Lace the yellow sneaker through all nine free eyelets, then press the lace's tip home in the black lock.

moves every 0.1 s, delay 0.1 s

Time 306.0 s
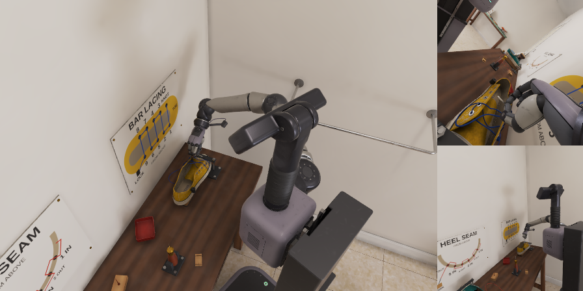C546 R477737458493596473459473413000t514532590i516543592m506537553r492536548e547676461

R492514488496499497500
R497513493
hold
R500504498
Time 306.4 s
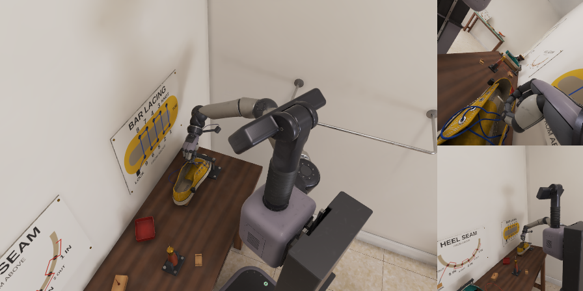C546 R474742454497595468459470414000t514532590i516543592m506537553r492536548e543679461

hold
R500500499
hold
hold
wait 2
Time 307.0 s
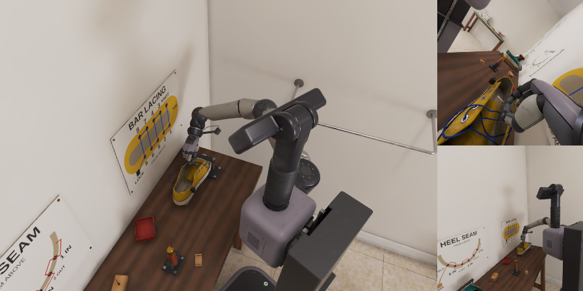C546 R474743455497595468459470414000t514532590i516543592m506537553r492536548e543679461

hold
R500500499
R500501499500499500500
R500503499
R500505499500498499500
R501506499
R501506499500498499500
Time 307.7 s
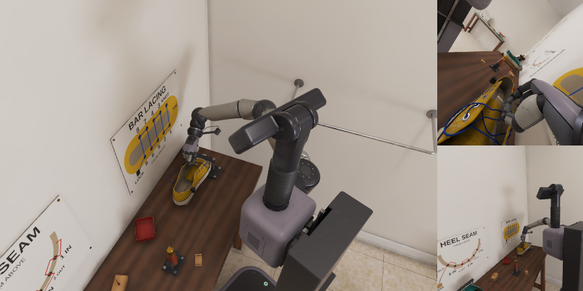C546 R475744455498595468460470413000t514532590i516543592m506537553r492536548e542681461

R501506500
R501506500500498499500
R501506499
R501505498
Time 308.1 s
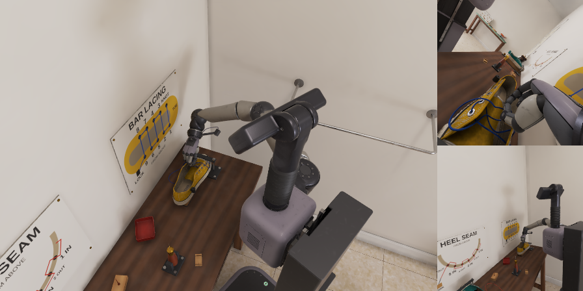C546 R475747455500595468461470413000t514532590i516543592m506537553r492536548e541682461

R502503498500499500500
R504502498
R505501497
R506500497
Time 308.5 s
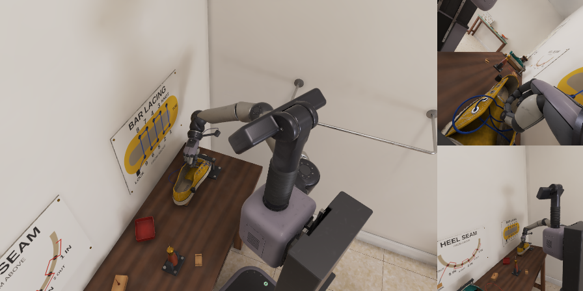C546 R476748455500595468462470412000t514532590i516543592m506537553r492536548e541683461

R506499496
R506499496
R505499496500499498500
R504500497498499495500
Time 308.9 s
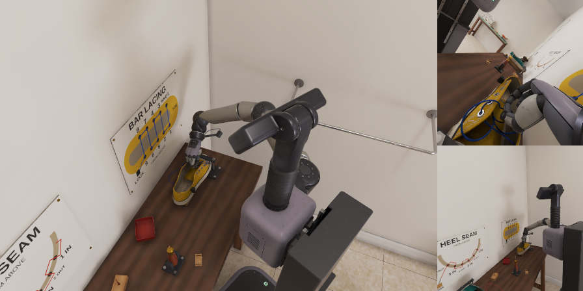C546 R478748454500595468462470412000t514532590i516543592m506537553r492536548e543682461

R502500497497498492500
R501501497496498489500
R501501497495497488500
R502502497495497487500
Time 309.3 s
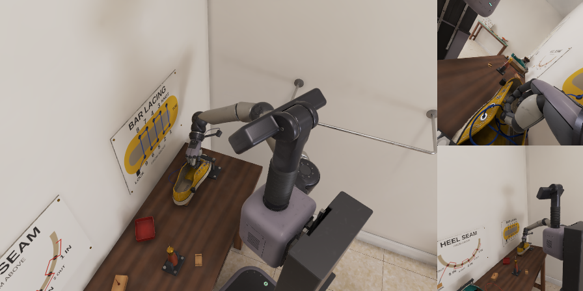C546 R479749453510593464461471413000t514532590i516543592m506537553r492536548e539683460

R502501498495497487500
R502501498495497487500
R502501498495497488500
R503501497495498488500
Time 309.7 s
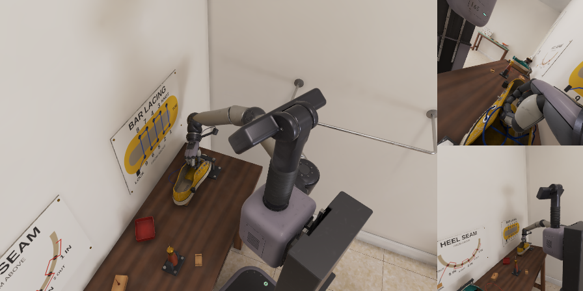C546 R481749453526588459460471413000t514532590i516543592m506537553r492536548e532688457

R503500497495498489500
R503499497496499490500
R502499498497499493500
hold
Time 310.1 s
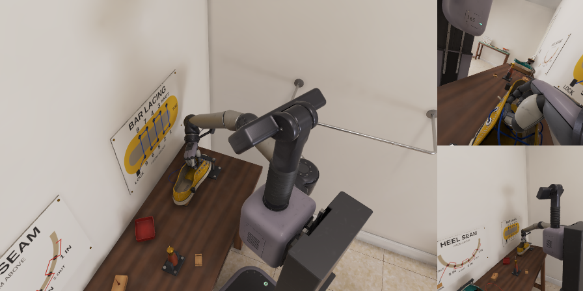C546 R482749452538581455458471414000t514532590i516543592m506537553r492536548e528692455

R501499498
hold
hold
R500499499
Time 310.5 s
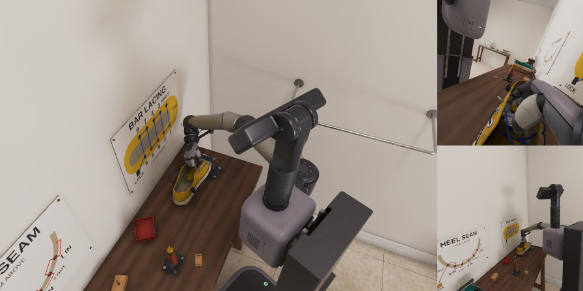C546 R482749452539580454458471414000t514532590i516543592m506537553r492536548e527692455

hold
R500498499502501504500
R500498499504502507500
R500497499505503510500
R500497499505503510500i503487491r500501499
